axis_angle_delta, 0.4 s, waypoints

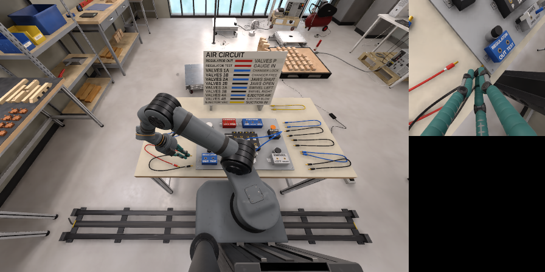R 358 278 63, 3 -50 -86, 5 -86 50, 15. Base. Head 0 57. Camera 10 169 816, 54 0 -84, 0 -100 0

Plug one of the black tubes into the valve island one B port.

position: 0.0 0.0 15.9; rotation: 0.77 -0.62 0.14 0.1; gripper: 0.0
base: 0.0 0.0 0.0
